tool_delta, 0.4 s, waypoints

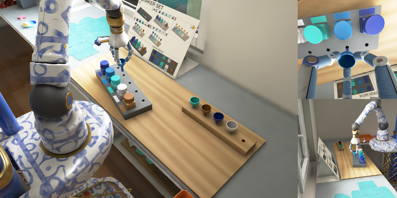R -143 663 952, 0 100 1, 16 -1 99, 33, tips 0 -25 146, 20 12 146, -22 12 146. Base. Camera 798, -2 69 72, 100 2 0

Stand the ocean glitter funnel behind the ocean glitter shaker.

R498501512502500500485t500516493i482488490m520487489 B500500500
